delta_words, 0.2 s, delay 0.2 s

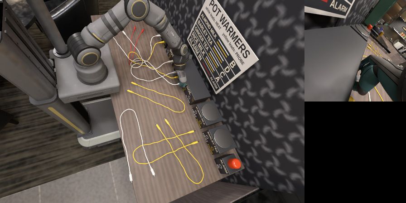R 290 746 461, 9 100 2, 26 0 -97, 0, tips 13 29 90, 15 47 92, 5 37 53. Base. Camera 1591, 14 90 41, 99 -16 0

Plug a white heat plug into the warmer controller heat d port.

R left 1 away 2 tipaway 0 close 1t500499500i500501500m500500500 B500500500
